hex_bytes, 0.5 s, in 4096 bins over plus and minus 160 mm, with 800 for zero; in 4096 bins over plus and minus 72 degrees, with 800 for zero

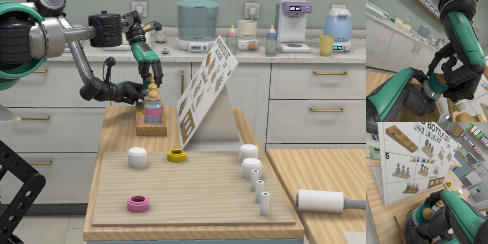R -97 527 1990, 0 100 1, 59 0 -81, 44, tips 15 17 124, 24 76 125, 6 76 125, -10 43 56, -22 42 51. L -102 576 1990, 93 36 9, 10 1 -100, 49, tips 15 -15 124, 24 -79 125, 6 -79 125, -10 -43 56, -22 -42 51. Base. Camera 642, 1 32 95, 100 -2 0

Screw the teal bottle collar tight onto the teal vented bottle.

8078037EE8008008006EC7EA69E8358148D88188078D2826800800800800800800800800800800800800A4A800800800800800800800800800800800800800800800800800800
